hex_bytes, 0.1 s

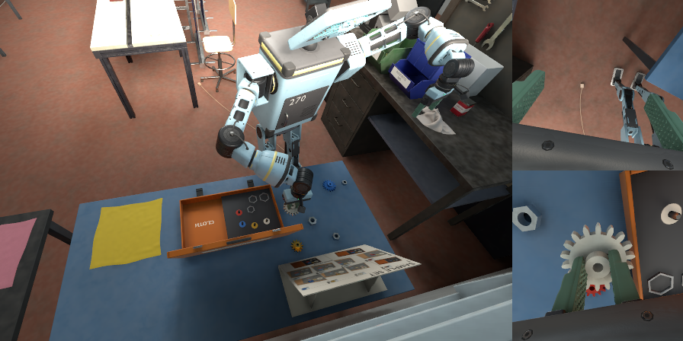R 212 921 469, -1 100 -1, -97 -1 -24, 25. L 808 663 840, 0 100 0, -88 0 -48, 110. Base. Camera 1041, 4 81 58, 100 -5 0

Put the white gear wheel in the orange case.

801919847800800800DC2800800800800800800000800800800
